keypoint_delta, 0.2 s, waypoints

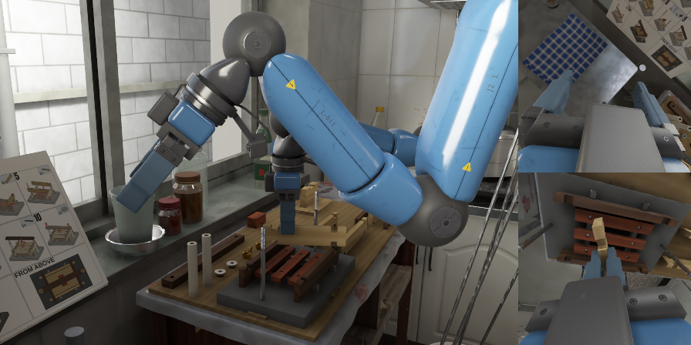R 61 348 926, 1 100 1, 11 -1 99, 11. L -149 161 569, -64 76 -7, -11 0 99, 94. Base. Camera 496, 0 24 97, 100 -1 0

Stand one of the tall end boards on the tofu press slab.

R462504468494501511502501487 L500500500 B500500500
